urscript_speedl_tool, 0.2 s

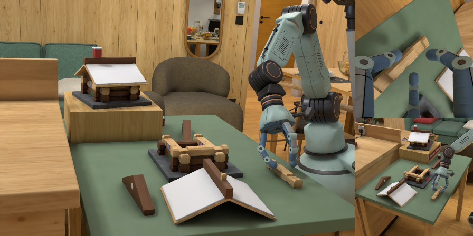R 302 376 1088, 17 76 -62, -74 -32 -60, 46, tips 0 -31 147, 27 15 147, -27 15 147. Base. Camera 426, 1 25 97, 100 -6 0

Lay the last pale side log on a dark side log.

speedl(in_tool([-0.035, -0.018, 0.045, 0.00, 0.00, 0.00]), a=5)
rq_move(172)
set_thumb([0.000, 0.000, 0.000])
set_index([0.000, 0.000, 0.000])
set_middle([0.000, 0.000, 0.000])
set_base([0.000, 0.000, 0.00])
